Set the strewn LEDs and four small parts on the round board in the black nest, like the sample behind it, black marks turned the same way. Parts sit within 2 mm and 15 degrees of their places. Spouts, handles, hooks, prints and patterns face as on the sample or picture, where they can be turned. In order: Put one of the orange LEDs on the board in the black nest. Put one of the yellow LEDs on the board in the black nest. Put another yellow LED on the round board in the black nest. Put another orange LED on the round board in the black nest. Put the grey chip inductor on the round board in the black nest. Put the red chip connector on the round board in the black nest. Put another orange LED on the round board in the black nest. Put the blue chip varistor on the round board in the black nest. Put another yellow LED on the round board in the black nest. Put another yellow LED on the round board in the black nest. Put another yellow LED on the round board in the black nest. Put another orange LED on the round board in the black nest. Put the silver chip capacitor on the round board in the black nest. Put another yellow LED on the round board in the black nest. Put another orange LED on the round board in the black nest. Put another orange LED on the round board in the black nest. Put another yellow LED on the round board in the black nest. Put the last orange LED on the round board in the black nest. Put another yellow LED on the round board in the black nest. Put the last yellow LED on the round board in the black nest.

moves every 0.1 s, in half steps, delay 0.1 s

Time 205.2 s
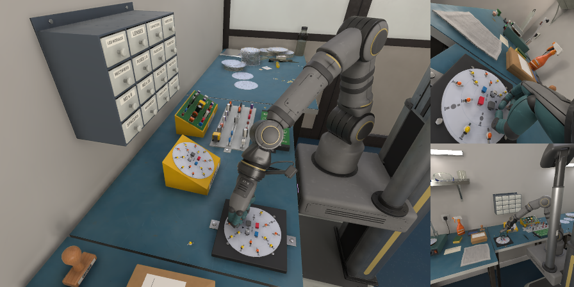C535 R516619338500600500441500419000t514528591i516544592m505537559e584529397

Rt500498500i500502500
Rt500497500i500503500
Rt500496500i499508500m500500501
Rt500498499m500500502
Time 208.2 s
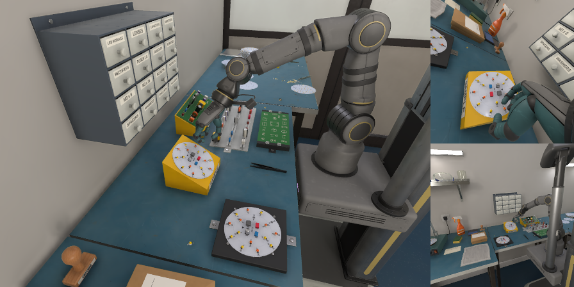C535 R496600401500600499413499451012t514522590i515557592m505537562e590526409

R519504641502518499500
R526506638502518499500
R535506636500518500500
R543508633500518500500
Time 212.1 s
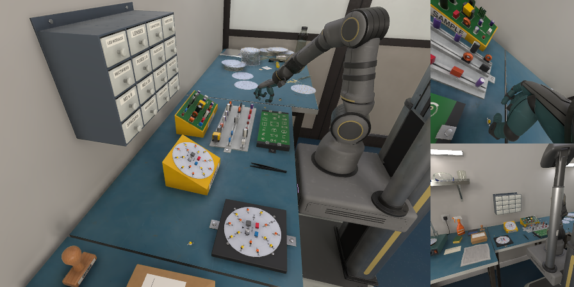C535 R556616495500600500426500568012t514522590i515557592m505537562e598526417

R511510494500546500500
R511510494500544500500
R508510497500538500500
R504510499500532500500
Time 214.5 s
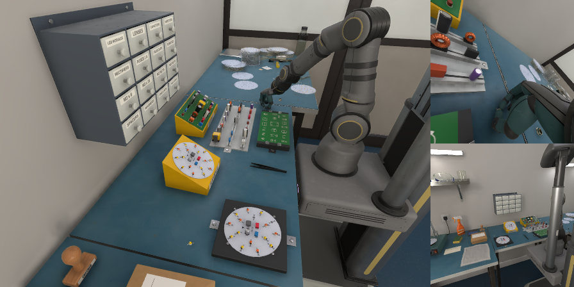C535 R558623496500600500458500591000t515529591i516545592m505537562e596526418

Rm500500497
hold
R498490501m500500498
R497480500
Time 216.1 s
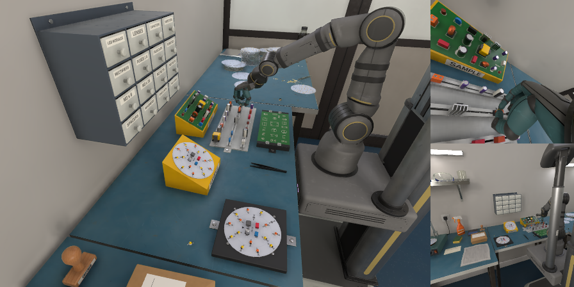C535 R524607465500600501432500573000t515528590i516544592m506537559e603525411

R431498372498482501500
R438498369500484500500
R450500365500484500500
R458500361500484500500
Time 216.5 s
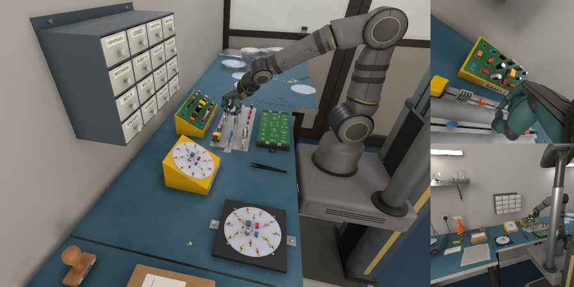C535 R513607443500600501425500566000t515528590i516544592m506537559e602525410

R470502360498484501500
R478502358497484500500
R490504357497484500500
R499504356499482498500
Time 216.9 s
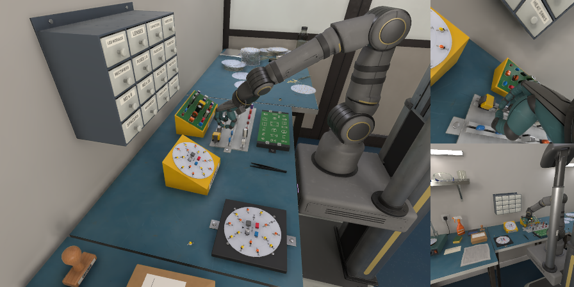C535 R509607419500600500419500559000t515528590i516544592m506537559e601525408

R510504357500482500500
R518504358500482500500
R527506360498480501500
R532506360497480500500
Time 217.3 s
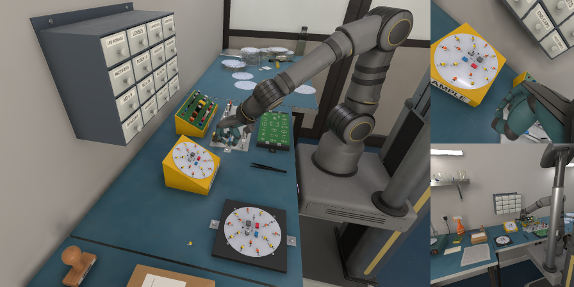C535 R511608395500600501414500550000t515528590i516544592m506537559e601525406

R539508363499478498500
R542508363499476498500
R543510365500472500500
R542512363500468500500
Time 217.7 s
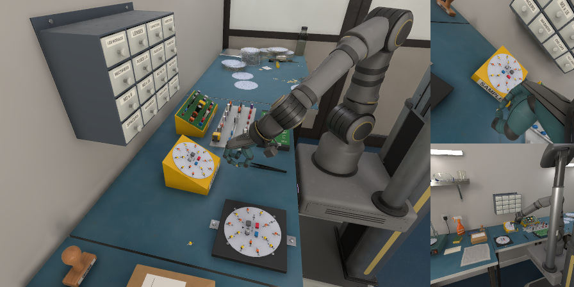C535 R518610372500600501408500538000t515528590i516544592m506537559e600525404

R538514364500466500500
R533516365499464498500
R525514381497468500500
R516514405497472500500e472508469
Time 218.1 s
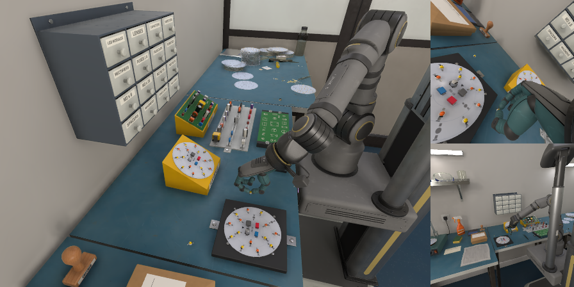C535 R524612349500600501402500519000t515528590i516544592m506537559e594526399

R505516444497482500500
R498518474500488500500
R494514495
R494510502
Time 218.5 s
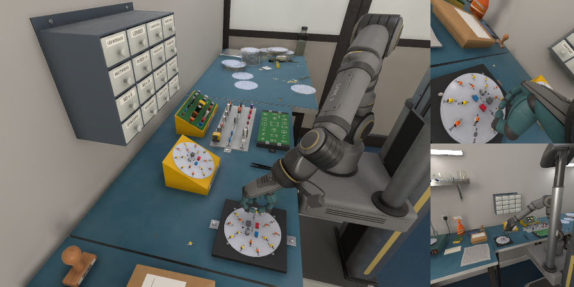C535 R524615342500600501401500511000t515528590i516544592m506537559e591527396

R495504504
hold
hold
hold
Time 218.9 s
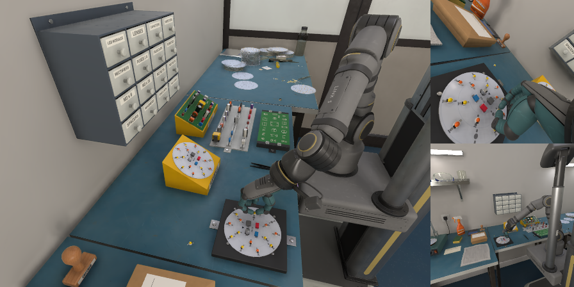C535 R524616342500600501401500510000t515528590i516544592m506537559e590527395

R500508503
R501516504
R501520504499498498500
R501518504
R500512503
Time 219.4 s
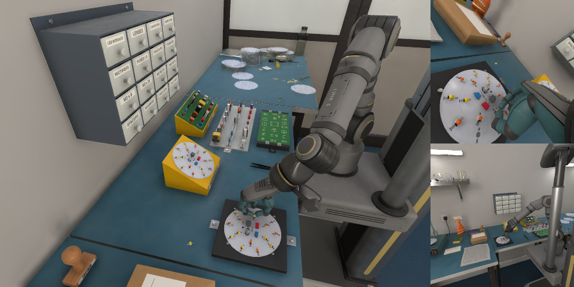C535 R524618342500600500400500510000t515528590i516544592m506537559e589528395

hold
hold
hold
Rt500501500
Ri500499500
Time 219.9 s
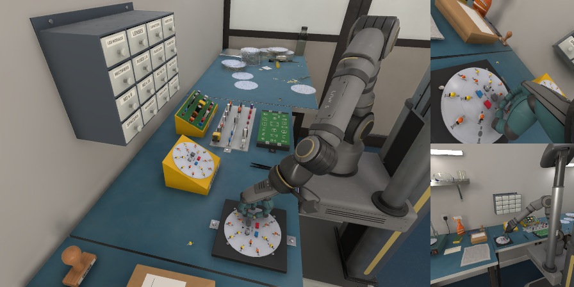C535 R524619342501600500400501510000t515528590i516544592m506537559e589528395

Rt500499500i500501500
Rt500498500i500502500
Rt500497500i500503500
Rt500493501i499510500m500500501
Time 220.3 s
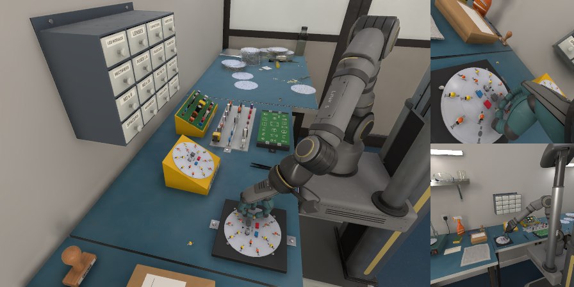C535 R524619342501600500400501510001t515527590i516545592m506537559e589528395

Rt499493501i498511500m500500502
Rt500496500m500500503
hold
Rt500501500
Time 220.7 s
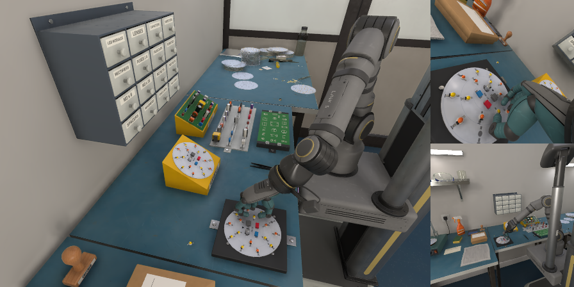C535 R524619342501600500400501510012t514521591i514556592m506537561e589528395

R500496500t500501500
R500488500
R497476500
R488472497498506501500
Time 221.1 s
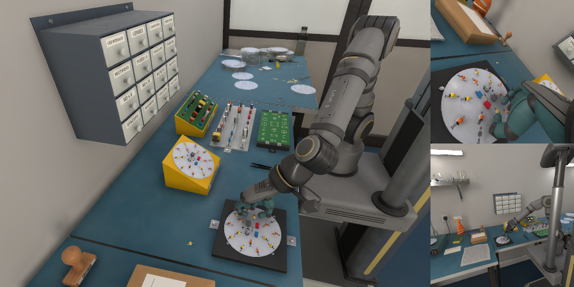C535 R524618342501600500400501510012t514522591i514557592m506537562e589528395

R473472490500510500500
R449480479500520500500
R428488467500528500500
R407496457500538500500
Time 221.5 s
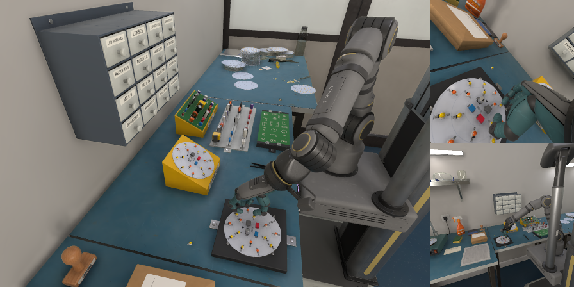C535 R517614339501600500402501519012t514522591i514557592m506537562e585530392

R394502449500542503500
R387510447500544503500
R387516447500544503500
R400520457498538501500
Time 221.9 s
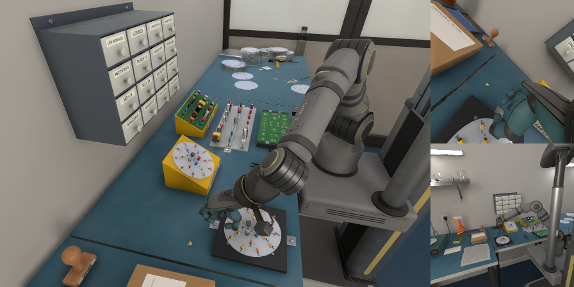C535 R499615330500600500410500543012t514522591i514557592m506537562e570542380

R422520469498530501500
R448520487498518501500
R470518500500510503500
R485514506
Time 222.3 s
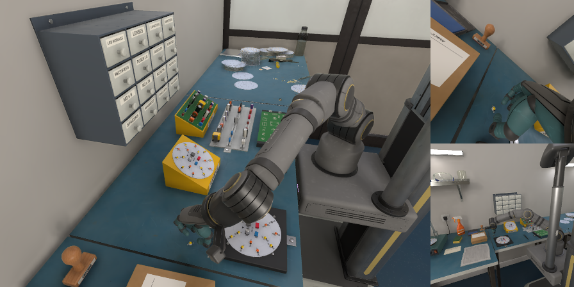C535 R489619326500600500416500555012t514522591i514557592m506537562e562554372

hold
R498502504
hold
hold
hold
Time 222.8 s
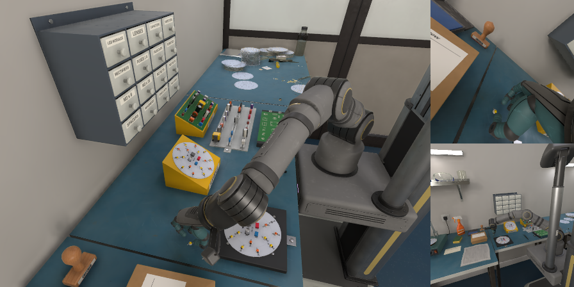C535 R488620327499600500417499555012t514522591i514557592m506537562e562555372

hold
R498506501t501505500i501495500
R496514501
R496518501t500504500i500495500
R498516501i501495500
Rt500501500i501495500
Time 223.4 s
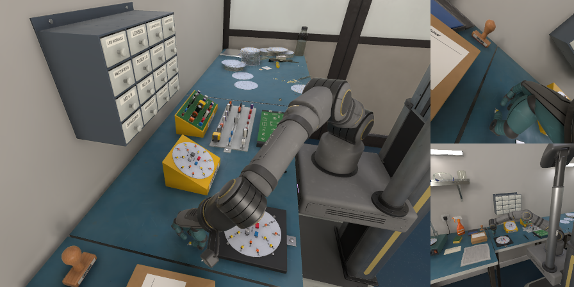C535 R487622327500600500417500555005t515526591i515552592m506537562e561556372

Rt500502500i501495500
Rt500502500i500495500
Rt500504500i500495500
Rt500504499i500496499
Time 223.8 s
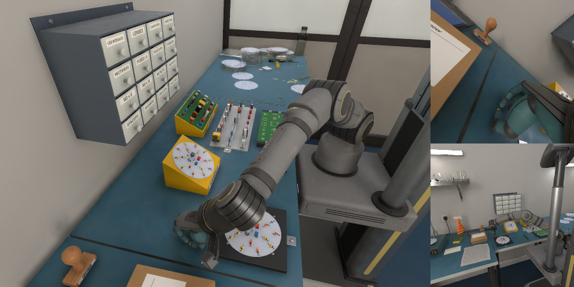C535 R487623327499600500417499555001t515528591i516546592m506537562e561556372

Rt500500499i500499499
Rt500501498i500497498m500500499
R498500501m500500498
Rt500503499m500500497
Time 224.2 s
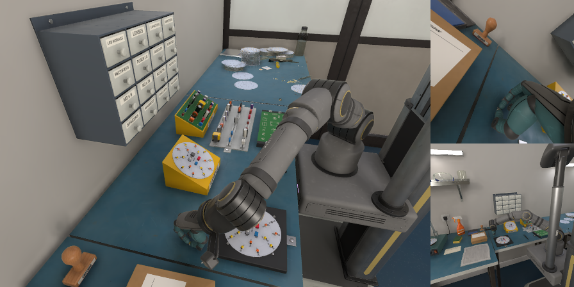C535 R487623327500600500417500555000t515529590i516544592m506537561e561556372

hold
Rm500500498
R501490502t500502499
R502480503
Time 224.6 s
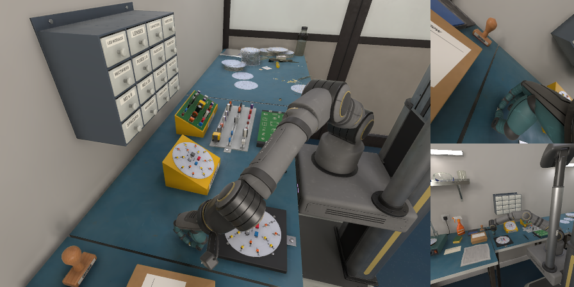C535 R487623327499600500417500555000t514529591i516544592m506537559e561556372

R511472504
R526468508
R551470511499498498500
R576470518
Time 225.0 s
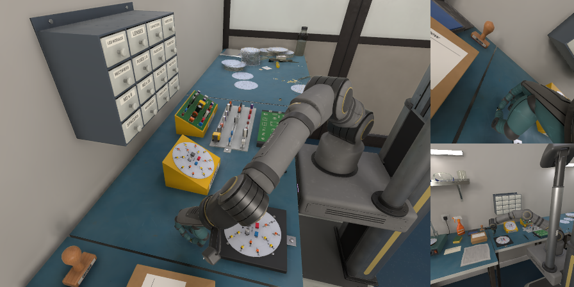C535 R490619327499600500417500555000t514528591i516544592m506537558e564551373

R598472524499496498500i500498499m500500501
R610472527500496500500
R619478528502496499500
R623484527502496499500
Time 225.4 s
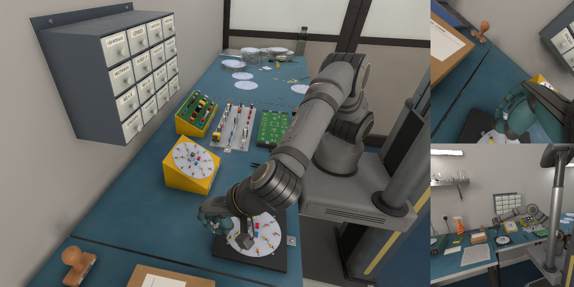C535 R506614331499600499415500553000t514528591i516544592m506537559e574539380

R624494529502496499500
R622500529502496499500
R604506529502496499500
R584510525
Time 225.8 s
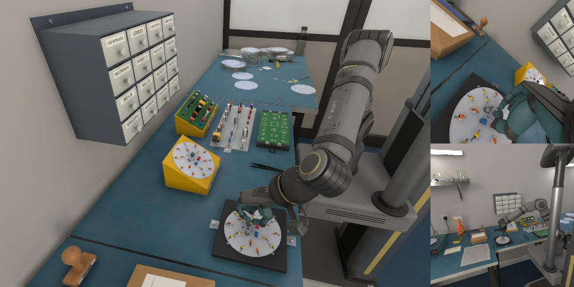C535 R526613335499600500414499551000t514528591i516544592m506537559e586531387

R550514520t501502499
R525516516
R506512511499500498500
R499508508
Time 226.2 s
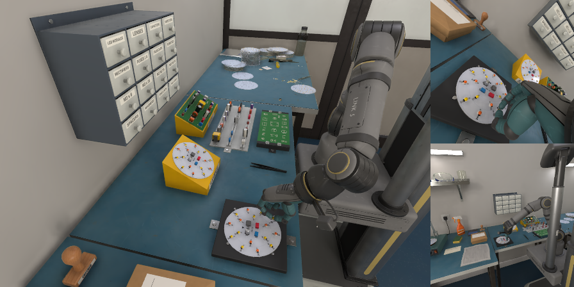C535 R535616338500600500414500550000t515528591i516544592m506537559e589529389

hold
hold
hold
R500506503500492500500
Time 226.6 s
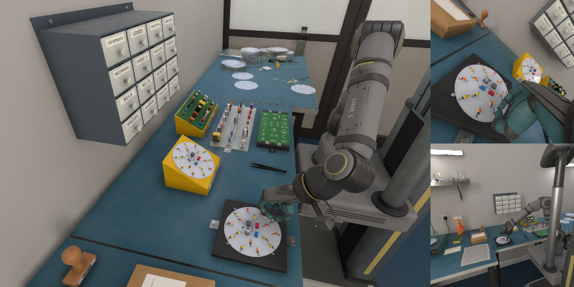C535 R535617339500600500414500550000t515528591i516544592m506537559e589529389

R500512503500486500500
R498516504500486500500
R498512501
R498508501
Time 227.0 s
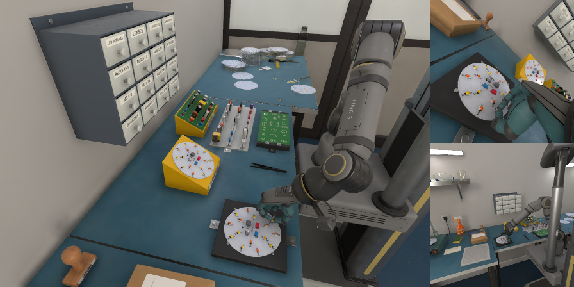C535 R534619339500600500410500544000t515528591i516544592m506537559e589529389

hold
hold
hold
Ri500499499
Rt500501500i500499500
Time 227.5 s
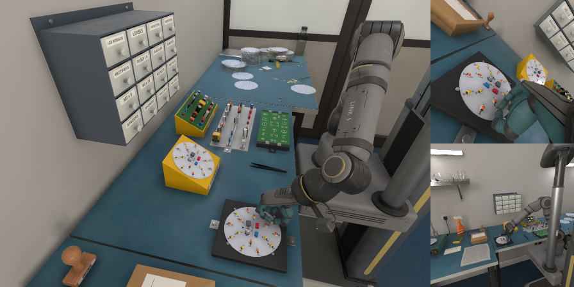C535 R534619339500600500410500544000t515528591i516544592m506537559e588529389

Rt500499500i500501500
Rt500498500i500502500
Rt500497500i500503500
Rt500496500i499507500m500500501
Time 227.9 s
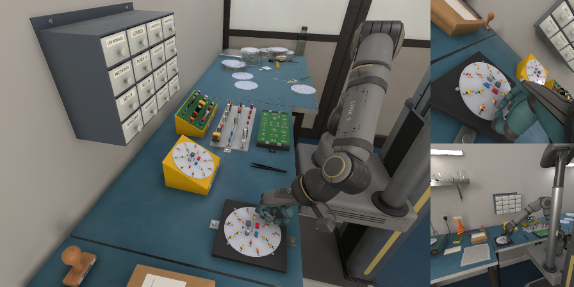C535 R534619339500600500410500544002t515527591i516546592m506537559e588529389

Rt500498500m500500502
Rt500501500m500500503
R500498503t500501500
R500492503t500501500
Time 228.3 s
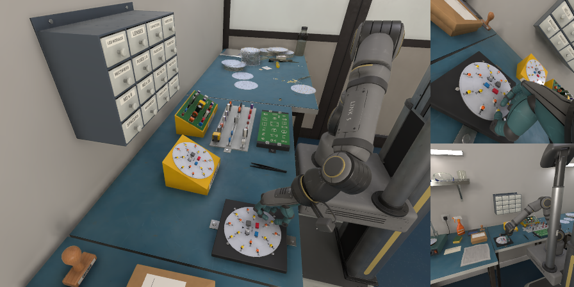C535 R534619339500600500410500544005t515526591i515552592m506537562e588529389

R500486503
R500476503
R500472503
R500478503
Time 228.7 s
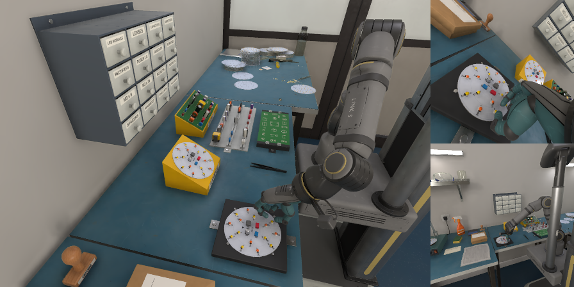C535 R535616339500600500410500544005t515526591i515552592m506537562e590529390

hold
hold
hold
R493492508500502500500t500498500i500503500
R488486514500508500500t499492501i499509500
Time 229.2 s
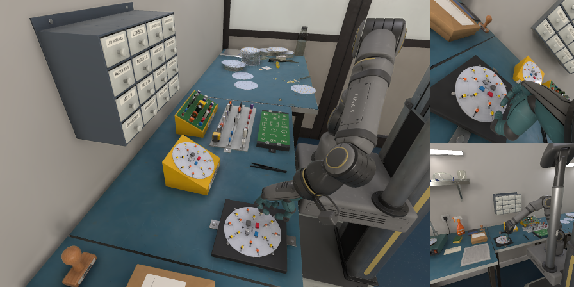C535 R534615339500600500410500544006t515526591i515552592m506537562e590529391

R479474526500514500500t498487500i498514499
R474466535500522500500t498486502i498516501
R467458545500526500500t499489501
R463454550500530500500t499493501
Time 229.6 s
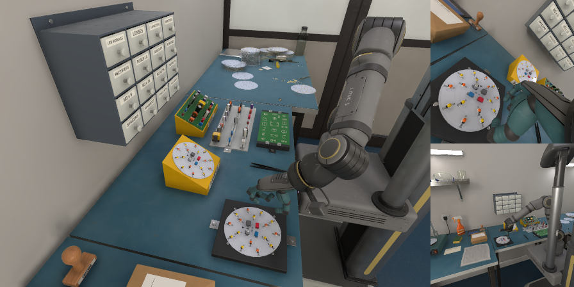C535 R531610344500600500416500554028t513512592i513569593m506537562e591528393

R465460546500528500500t500496500
R472470539500522500500
R482486523500514500500
R490498513
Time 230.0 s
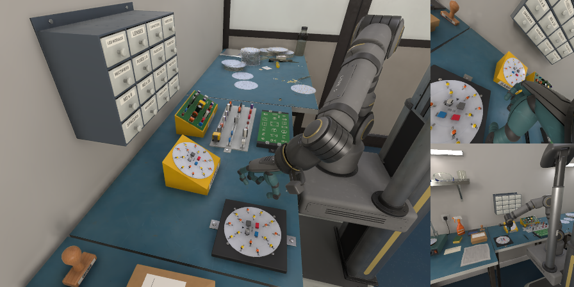C535 R525604351500600500424500565033t513508592i513571593m506537562e591528394

R496504505
hold
R500502503
hold
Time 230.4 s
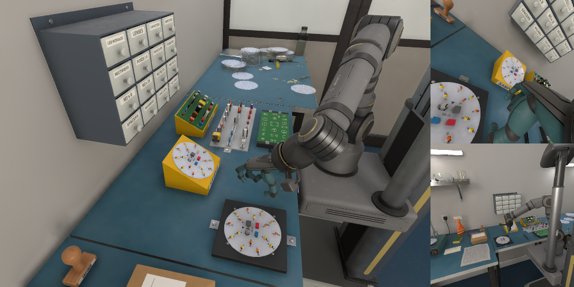C535 R525605351500600500424500566033t513508592i513571593m506537562e590528394

hold
hold
hold
hold
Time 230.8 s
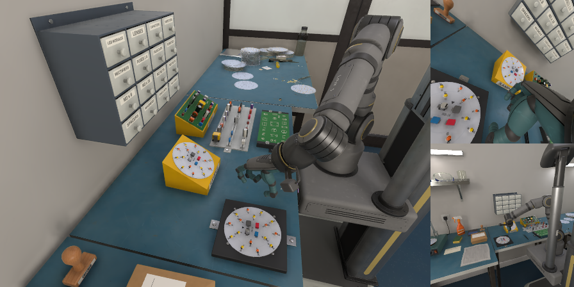C535 R525605351500600500424500565033t513508592i513571593m506537562e590528394

hold
hold
hold
hold
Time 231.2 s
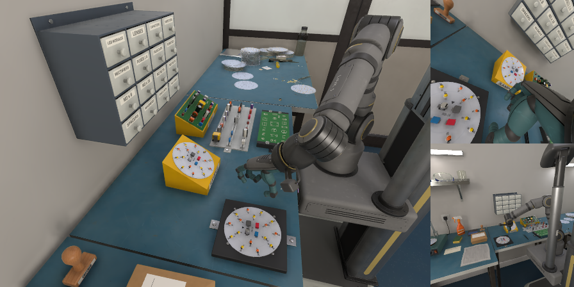C535 R525605351500600500424500565033t513508592i513571593m506537562e590528394

done
